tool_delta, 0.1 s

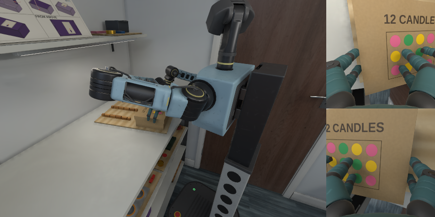R -11 462 922, -31 94 -15, 18 22 96, 102, tips 19 -59 131, 19 59 131, -19 59 130, -19 -59 131. L -49 461 773, -17 92 35, 31 -28 91, 76, tips 19 46 131, 19 -46 131, -19 -46 131, -19 46 131. Base. Camera 555, 0 48 88, 100 -1 0

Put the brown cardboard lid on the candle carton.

R501504496500500500510t500493500i500504501m500505502r500493500 L502498496499500500511t500507500i500495501m500495501r500507500 B500500500
